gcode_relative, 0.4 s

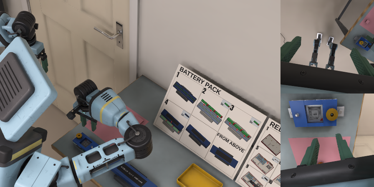R 448 -189 929, -1 0 -100, 10 99 0, 38. L 466 60 1155, 0 0 -100, 0 -100 0, 110. Base. Camera -590 -871 2437, 63 27 -73, 42 -91 2

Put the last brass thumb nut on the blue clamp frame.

T1 G91 G1 X27.7 Y-14.5 Z-1.1 A-0.1 B-0.2 C16.7 S37.9
